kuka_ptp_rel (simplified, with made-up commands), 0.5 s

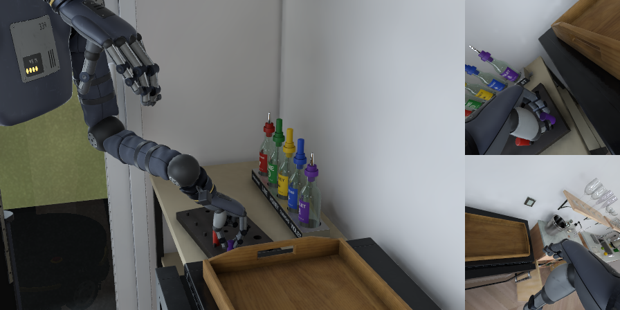R joints -7 133 23 126 101 -51 57, 456 -255 565, 0 0 -100, 100 0 0, 96, tips 15 -12 123, 21 106 124, 4 106 125, -13 107 122, -28 104 102. L joints -1 12 -25 98 -24 -78 69, 453 208 71, 0 0 -100, -77 -64 0, 8, tips 15 -35 124, 24 -58 125, 6 -58 126, -10 -40 60, -21 -40 54. Torso joints 898. Base. Camera 939 -1048 819, -33 87 -36, 93 36 0

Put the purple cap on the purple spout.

R: PTP_REL {A1 -0.01, A2 -0.05, A3 -0.06, A4 0.01, A5 -0.07, A6 0.03, A7 0.00}
L: PTP_REL {A1 5.23, A2 5.87, A3 6.42, A4 7.91, A5 10.08, A6 -7.97, A7 -9.01}
L: GRIP(0.0)
L: SET_ring({ring_x 0.1, ring_y -1.6, ring_z -3.5})
L: SET_little({little_x -0.3, little_y -1.3, little_z -2.0})
